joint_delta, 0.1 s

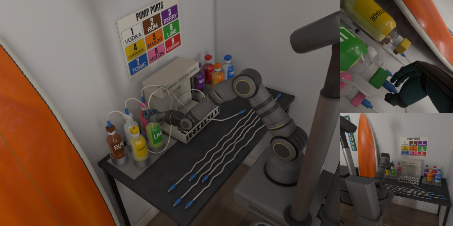R joints 3 36 18 106 -1 -47 -93, 664 108 252, 91 -40 -11, 41 91 6, 23, tips 12 22 104, 20 57 105, 6 57 105. Torso joints 577. Base. Camera -172 797 1072, 56 -55 -62, -75 -65 -11

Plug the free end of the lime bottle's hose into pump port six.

R505471521549523478485501t500500500i500500500m500500500 B500500500
